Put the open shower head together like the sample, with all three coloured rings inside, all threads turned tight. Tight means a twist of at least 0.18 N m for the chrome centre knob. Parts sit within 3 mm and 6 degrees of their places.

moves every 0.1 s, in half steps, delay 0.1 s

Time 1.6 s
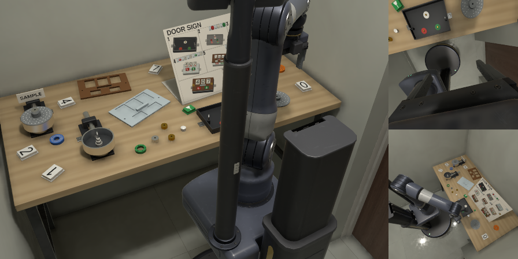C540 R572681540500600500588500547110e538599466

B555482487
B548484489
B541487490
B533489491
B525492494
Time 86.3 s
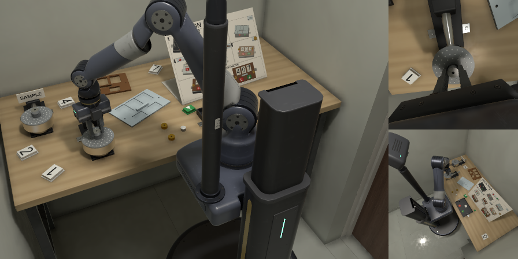C540 R418729514500600500592500538026e482616505

R502496501500576500500
R502496501500562500500
R502496501500550500500
R502496501500542500500
R502496501500536500500
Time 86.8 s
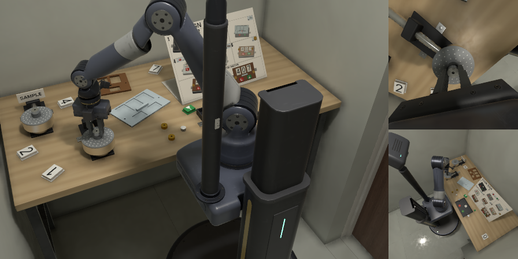C540 R418730514500600500598500478026e482616505

R502496501500534500500
R502496501500534500500
R502496501500534500500
R502496501500534500500
R502496501500534500500
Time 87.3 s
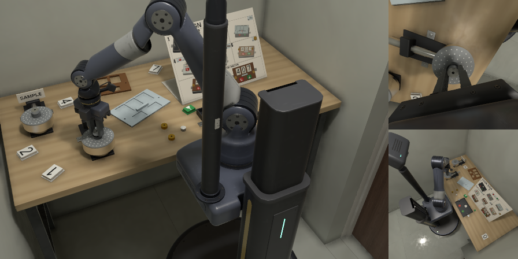C540 R418730514500600500585500448026e482616505

R502496501500534500500
R502496501500534500500
R503498500500490500500
hold
hold
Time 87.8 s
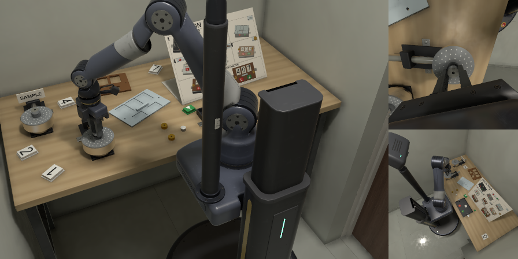C540 R418729514500600500578500438026e482616505

hold
hold
R502500501500498500534
hold
hold
R503498500
